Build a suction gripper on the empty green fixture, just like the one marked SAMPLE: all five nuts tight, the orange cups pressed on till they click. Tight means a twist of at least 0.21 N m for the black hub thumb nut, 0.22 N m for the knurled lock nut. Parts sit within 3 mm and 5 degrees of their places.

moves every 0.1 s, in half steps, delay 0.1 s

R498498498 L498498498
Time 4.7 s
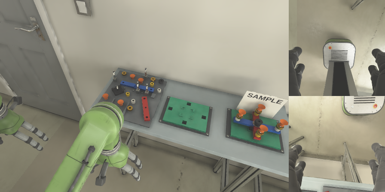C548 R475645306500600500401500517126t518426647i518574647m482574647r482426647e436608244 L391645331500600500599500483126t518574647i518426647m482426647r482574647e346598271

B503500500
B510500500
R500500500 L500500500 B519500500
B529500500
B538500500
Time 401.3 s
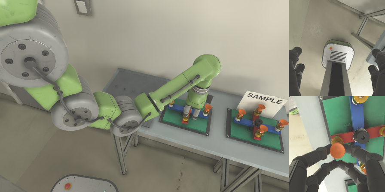C548 R548655365500600501550500587011t518488646i518515645m482507647r482495647e482614333 L391637412500600500600500501126t518574647i518426647m482426647r482574647e358597346

R496504497
R496506497
hold
hold
hold
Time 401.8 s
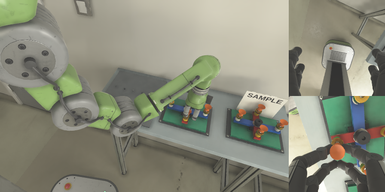C548 R548656365500600500550500587011t518488646i518515645m482507647r482495647e481614333 L391637412500600500600500501126t518574647i518426647m482426647r482574647e358597346

R498502498t500510495i500486495m500481490r500519490
R498504498t500519490i500473487m500469481r500531480
R496508497t500524486i500465481m500462473r500538472
R496512497m500462473
R496514497i500466480
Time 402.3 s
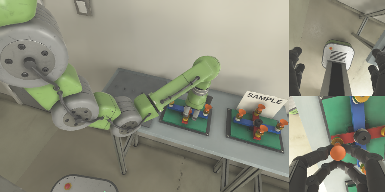C548 R548657365500600501550499587008t518490644i518514645m482505646r482496647e481614333 L391637412500600500600500501126t518574647i518426647m482426647r482574647e358597346

R496518497
R498518498i500464479
R498514498
hold
R498510498
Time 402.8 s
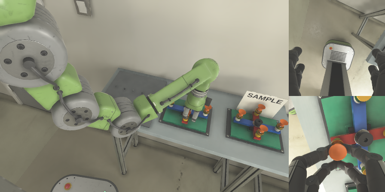C548 R548659365500600501550499587010t518489645i518515645m482505646r482496647e481615333 L390637412500600500600500501126t518574647i518426647m482426647r482574647e358597346

R498504498
R498496498
R498490498
R498486498
hold
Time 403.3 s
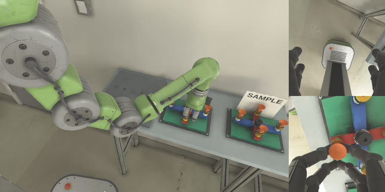C548 R548658365500600500550500587010t518488645i518515645m482505646r482496647e481615333 L391637412500600500600500501126t518574647i518426647m482426647r482574647e358597346

hold
hold
R499496496
R499500496t501519491i500472486m500470482r500530481
Rt500507497i500490496m500489495r500511495
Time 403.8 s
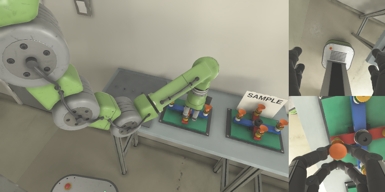C548 R548658365500600500550500587011t518489645i518515646m482505646r482496647e481615333 L391637412500600500600500501126t518574647i518426647m482426647r482574647e358597346

Rt500499500i500501500m500501500r500499500
R498498498i500501500r500499500
Rt500498500i500501500m500501500r500499500
Rt500498500i500501500m500501500r500499500
Rt500494500i500505500m500506499r500494499
Rt500488501i500512500m500517500r500483500
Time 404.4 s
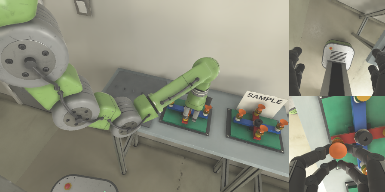C548 R548658365500600500550500587017t518486645i518518646m482508647r482493647e481615333 L391637412500600500600500501126t518574647i518426647m482426647r482574647e358597346

Rt500487501i500512500m500518500r500481500
Rt500492501i500507500r500485500
Rt500498500i500501500
Ri500497500
R498494498
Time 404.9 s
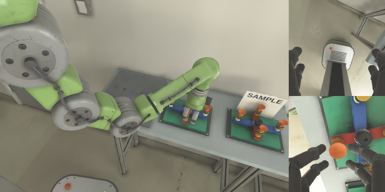C548 R548658365500600500550500587040t518473646i518529646m482526647r482474647e481615333 L391637412500600500600500501126t518574647i518426647m482426647r482574647e358597346

R498480500
R494464501
R474452510500490500500
R452452520500480500500
R427472532500470500500
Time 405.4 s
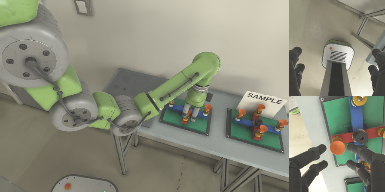C548 R547652366500600500548500588037t518473646i518527646m482527647r482473647e481613333 L391637412500600500600500501126t518574647i518426647m482426647r482574647e358597346

R410496539500464502500
R403510542500460502500
R403514542500460502500
R403514544500460502500
R403514544500460502500
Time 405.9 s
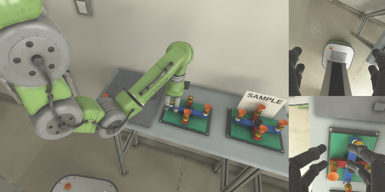C548 R525650376500600500519500598037t518473646i518527646m482527647r482473647e468615332 L391637412500600500600500501126t518574647i518426647m482426647r482574647e358597346

R403512544500460500500
R403514542502460502500
R403514542502460502500
R403514544500460502500
R403512544500460502500
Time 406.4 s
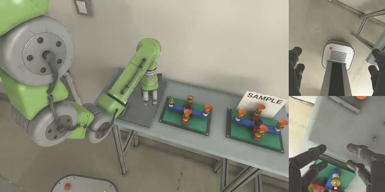C548 R501654388500600500483500599037t518473646i518527646m482527647r482473647e458618329 L391637412500600500600500501126t518574647i518426647m482426647r482574647e358597346

R405512544502460502500
R405512542502462502500
R405512542502462500500
R405512542502460500500
R405512542502460502500
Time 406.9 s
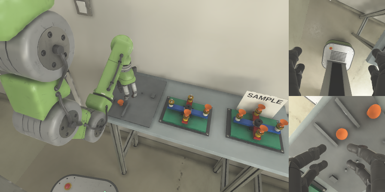C548 R476658399500600499450501587037t518473646i518527646m482527647r482473647e453619330 L391637412500600500600500501126t518574647i518426647m482426647r482574647e358597346

R410510541500464502500
R418510536500466502500
R438506528502474502500
R458506517502482502500
R480500509
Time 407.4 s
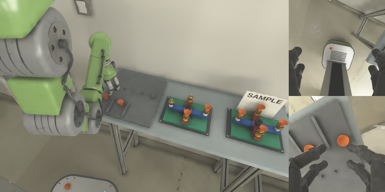C548 R454661409500600499425501566037t518473646i518527646m482527647r482473647e450619336 L391637412500600500600500501126t518574647i518426647m482426647r482574647e358597346

hold
hold
R500500498
R500502500
R502516502
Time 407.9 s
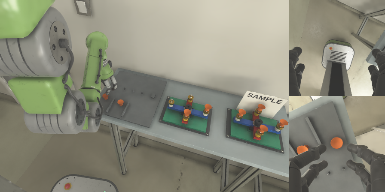C548 R452661410500600500423500564037t518473646i518527646m482527647r482473647e450619336 L391637412500600500600500501126t518574647i518426647m482426647r482574647e358597346

R504532503
R504546503
R502550500t500502500i500498500m500497500r500503500
R500540498t500504500i500495500m500494500r500505500
R499526496r500505500
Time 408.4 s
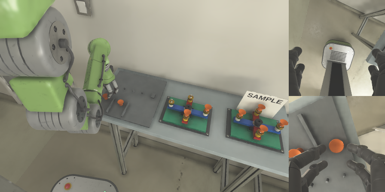C548 R453670411500600499424500564037t518474646i518526646m482526647r482473647e450621336 L391637412500600500600500501126t518574647i518426647m482426647r482574647e358597346

R498512498t500504500i500495500m500494500r500505500
Rt500504500i500495500m500494500r500505500
Rt500504500i500495500m500494500r500505500
Rt500504500i500495500m500494500r500506500
Rt500504501i500495500m500494500r500506500
